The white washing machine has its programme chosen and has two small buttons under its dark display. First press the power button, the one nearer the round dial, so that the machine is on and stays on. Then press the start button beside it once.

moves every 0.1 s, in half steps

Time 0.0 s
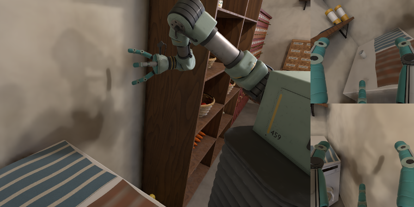C523 R476540445404510475478527594142t500418647i571541647m429541647e520490407 L514543260409507540540505591142t500582647i571459647m429459647e623578215

R502498502 L502498502
Rt500508503i497498502m503498502
Rt500537510i482491507m517490507
Rt500569507i462482510m536479510
Rt500592490i451476507m547472508
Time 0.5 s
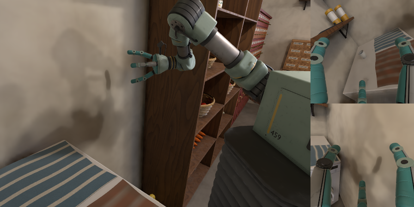C523 R476540445404510475478527594105t500450656i557534653m443533653e520490407 L514543260409507540540505591142t500582647i571459647m429459647e623578215

Rt500581476i456478503m542475503
Rt500549478
Ri493497500m509495499
Ri496498498m503498498
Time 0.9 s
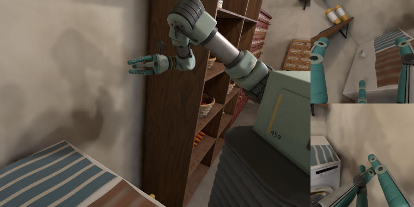C523 R476540445404510475478527594031t500529634i516514656m482510656e520490407 L514543260409507540540505591142t500582647i571459647m429459647e623578215

Rt500497502i492494491m508495491
Rt500482510i495494474m506497474
Rt500472514i502497458m500501458
Rt500478509i506500464m496503464
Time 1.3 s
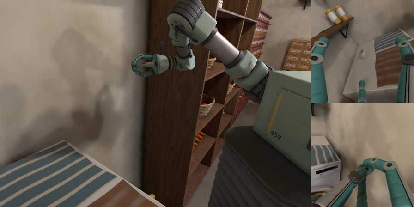C523 R476540445404510475478527594013t500521638i510505635m490504634e520490407 L514543260409507540540505591142t500582647i571459647m429459647e623578215

Ri505504476m495505477
Rt500492503m498503488
Rt500495502i503502497m497502495
Rt500496501i502501497
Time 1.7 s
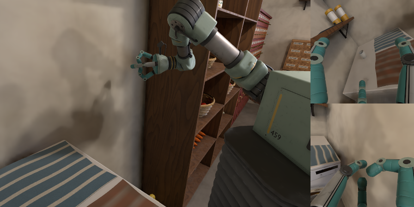C523 R476540445404510475478527594010t500503646i515509611m485509609e520490407 L514543260409507540540505591142t500582647i571459647m429459647e623578215

R502504498506498500500
R501510490514496499500e504494500
R501520480526492499500e506492494
R500526472536490500500
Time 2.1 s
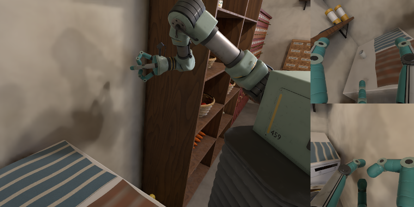C523 R475542443404512474476520595009t500500646i516510609m484509608e521489407 L514543260409507540540505591142t500582647i571459647m429459647e623578215

R500534466542486500500
R498538464544486499500 L502496502
R496538466544484499500
R496540466544484499500
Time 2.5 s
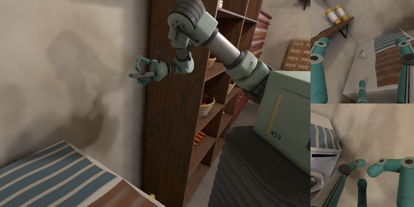C523 R475549437407520470469495595009t500500646i516510609m483509608e520491403 L514543260409507540540505591142t500582647i571459647m429459647e623578215

R496538468544482499500
R496538468542482502500
R494540470542480502500
R494540470542480502500
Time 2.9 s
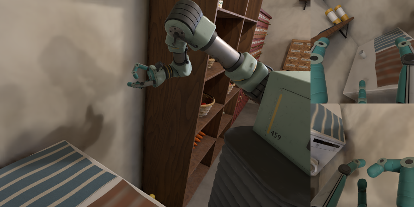C523 R474556430410527466459470586009t500500646i516510609m483509608e518495398 L514543260409507540540505591142t500582647i571459647m429459647e623578215

R494542470542478502500
R494542472542478504500
R492542472540478504500e486530473
R492542472540478504500
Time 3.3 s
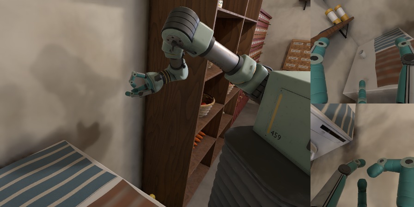C523 R472564425414535463449449569009t500500646i516510609m483509608e515500393 L514543260409507540540505591142t500582647i571459647m429459647e623578215

R492544472538476504500
R492546472538474506500
R490546473538474506500
R490546473539474508500
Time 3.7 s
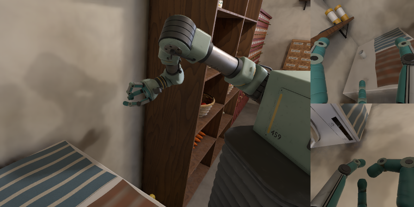C523 R471573419419542459442433546009t500500646i516510609m483509608e513505389 L514543260409507540540505591142t500582647i571459647m429459647e623578215

R488546473539474508500
R489546475537474508500
R489548475537472508500
R489550475537472508500
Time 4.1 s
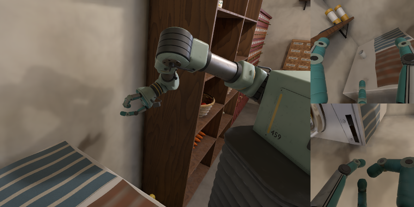C523 R469581414424548457440422519009t500500646i516510609m483509608e511513383 L514543260409507540540505591142t500582647i571459647m429459647e623578215

R486550473537470508500
R484550471535470508500
R484552471535470510500e498546468
R484554471533470510500e498548472
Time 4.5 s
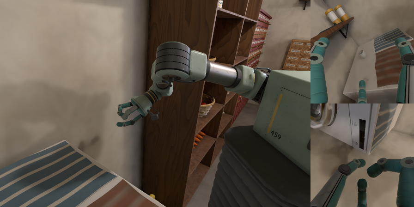C523 R466591408429554454443418490009t500500646i516510609m483509608e511521377 L514543260409507540540505591142t500582647i571459647m429459647e623578215

R484554471533468510500
R482554469531468510500
R480556467531466512500
R480558465531466512500
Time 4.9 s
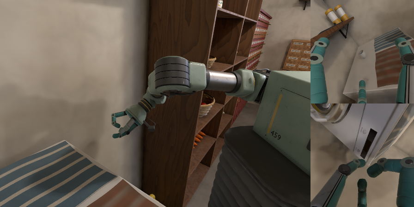C523 R462601403435559452454419464009t500500646i516510609m483509608e511530372 L514543260409507540540505591142t500582647i571459647m429459647e623578215

R478560463529466514500
R478562459527466514500
R475564455525466515500
R473562451523468515500
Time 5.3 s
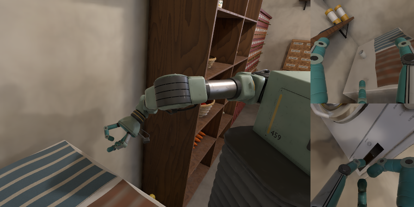C523 R458613395441562449471424442009t500500646i516510609m483509608e512541368 L514543260409507540540505591142t500582647i571459647m429459647e623578215

R477554455519472513500
R482540463515478511500
R489524477508486508500
hold
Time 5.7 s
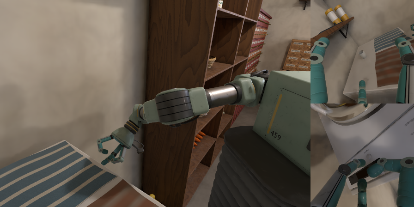C523 R455621387445563446485429431009t500500646i516510609m483509608e513549365 L514543260409507540540505591142t500582647i571459647m429459647e623578215

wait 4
R502496504
hold
R504496506
R502496504
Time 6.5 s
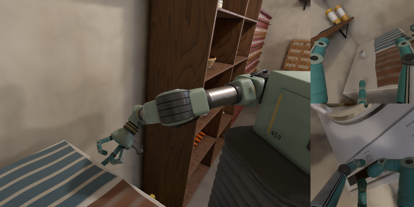C523 R454622387445563446486429431009t500500646i516510609m483509608e513549365 L514543260409507540540505591142t500582647i571459647m429459647e623578215

hold
hold
R500498500
R493506490e500502500
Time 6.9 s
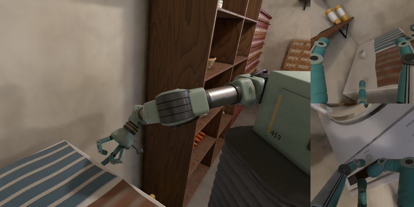C523 R454622387445563446486429431009t500500646i516510609m483509608e513549365 L514543260409507540540505591142t500582647i571459647m429459647e623578215

R485512477
R478516469
R476514469
R480508473
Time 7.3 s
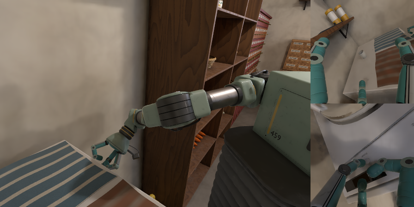C523 R450625382445563446486429431009t500500646i516510609m483509608e514550363 L514543260409507540540505591142t500582647i571459647m429459647e623578215

R483502477
R487498481
R489498485
R493498490
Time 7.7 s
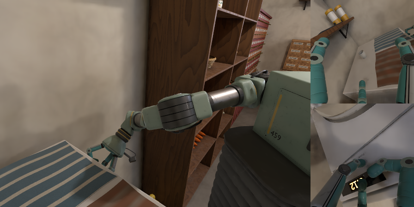C523 R448625379445563446486429431009t500500646i516510609m483509608e515551362 L514543260409507540540505591142t500582647i571459647m429459647e623578215

hold
hold
hold
R507496510500500502500
R513496525
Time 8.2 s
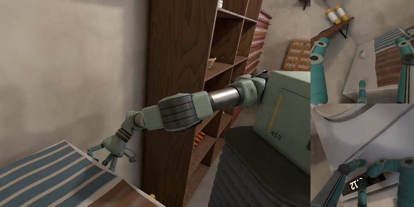C523 R448625379444563446486429431010t500500647i516510609m483509608e515551362 L514543260409507540540505591142t500582647i571459647m429459647e623578215

R505498548502500504500
R486498563504502506500
R452498575507502510500
R428498574507502512500
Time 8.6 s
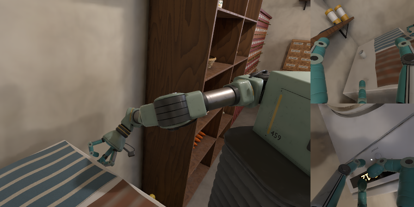C523 R444625390441563448488431429009t500500646i516510609m483509608e512553367 L514543260409507540540505591142t500582647i571459647m429459647e623577215

R418498565509502512500e474518572
R421498547509504510500
R439496522506504508500
R458496500504504506500
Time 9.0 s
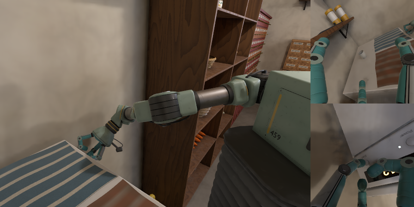C523 R430625397438562452491433426009t500500646i516510609m483509608e508556378 L514543260409507540540505591142t500582647i571459647m429459647e623578215

R473496488
R481496481
R487498483500500502500
R489498485
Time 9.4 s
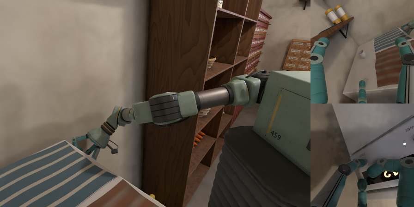C523 R427625394436561453491434426009t500500646i516510609m483509608e509556378 L514543260409507540540505591142t500582647i571459647m429459647e623578215

R496498492
R498498494
hold
hold
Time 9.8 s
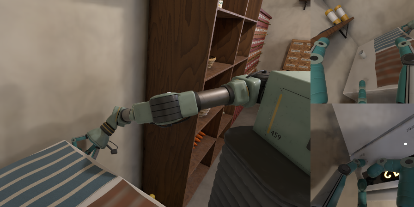C523 R426625394436561453491434426010t500500647i516510609m483509608e509556378 L514543260409507540540505591142t500582647i571459647m429459647e623578215

hold
Rt500501500
hold
R506496504
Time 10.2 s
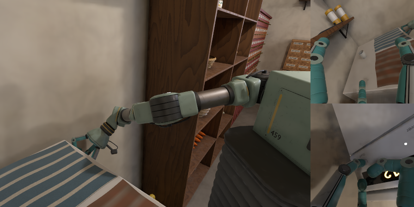C523 R426625394436561453491434426009t500500647i516510609m483509608e509556378 L514543260409507540540505591142t500582647i571459647m429459647e623578215

R517496521
R537490544t500501500
R560478571
R575464584
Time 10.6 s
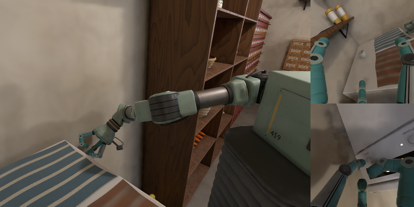C523 R433623401436561453492434426010t500500647i516510609m483509608e508556379 L514543260409507540540505591142t500582647i571459647m429459647e623578215

R581458589e488472531 L504496504
R575460580e488470533
R560468565
R540478542
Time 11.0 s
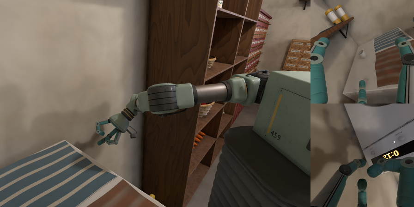C523 R445617415436561453491434426010t500501647i516510609m483509608e506550383 L514543260409507540540505591142t500582647i571459647m429459647e623578215

R521488523
hold
hold
hold
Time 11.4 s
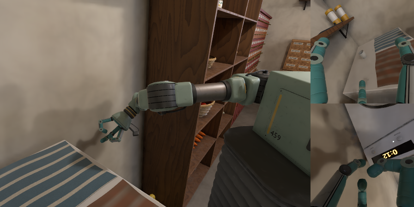C523 R447616416436561453492434426010t500501647i516510609m483509608e506549385 L514543260409507540540505591142t500582647i571459647m429459647e623578215

hold
hold
hold
hold
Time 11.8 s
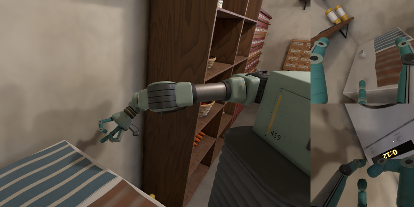C523 R447616416436561453492434426010t500501647i516510609m483509608e506549385 L514543260409507540540505591142t500582647i571459647m429459647e623578215

hold
hold
hold
hold
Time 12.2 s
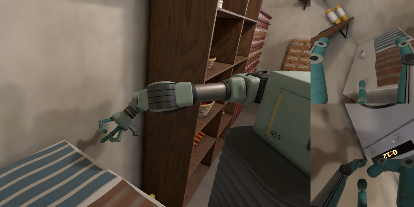C523 R447616416436561453492434426010t500501647i516510609m483509608e506549385 L514543260409507540540505591142t500582647i571459647m429459647e623578215

hold
hold
hold
hold
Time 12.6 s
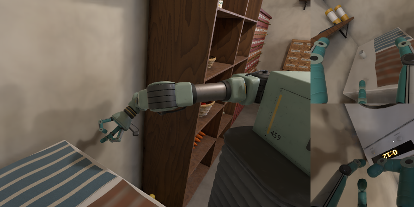C523 R447616416436561453492434426010t500501647i516510609m483509608e506549385 L514543260409507540540505591142t500582647i571459647m429459647e623578215

hold
hold
hold
hold
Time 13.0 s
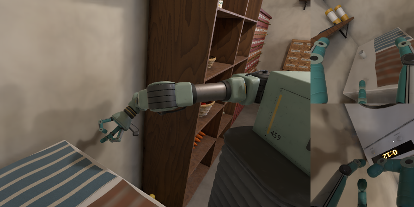C523 R447616416436561453492434426010t500501647i516510609m483509608e506549385 L514543260409507540540505591142t500582647i571459647m429459647e623578215

hold
hold
hold
hold
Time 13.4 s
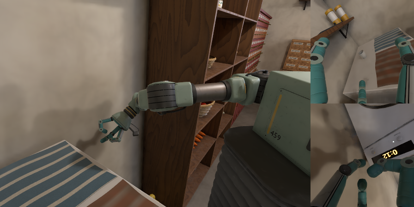C523 R447616416436561453492434426010t500501647i516510609m483509608e506549385 L514543260409507540540505591142t500582647i571459647m429459647e623578215

hold
hold
hold
hold
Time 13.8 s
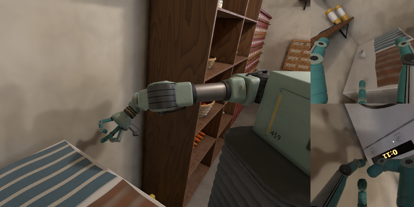C523 R447616416436561453492434426010t500501647i516510609m483509608e506549385 L514543260409507540540505591142t500582647i571459647m429459647e623578215

hold
hold
hold
hold
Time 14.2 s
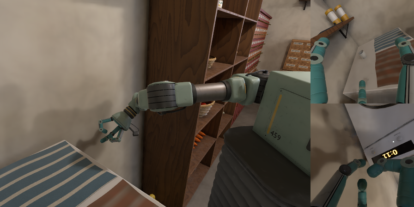C523 R447616416436561453492434426010t500501647i516510609m483509608e506549385 L514543260409507540540505591142t500582647i571459647m429459647e623578215

hold
hold
hold
hold
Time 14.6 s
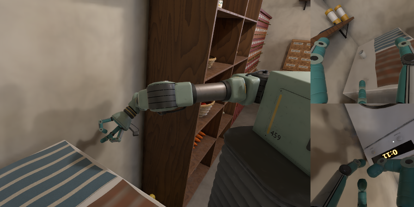C523 R447616416436561453492434426010t500501647i516510609m483509608e506549385 L514543260409507540540505591142t500582647i571459647m429459647e623578215

hold
hold
hold
hold
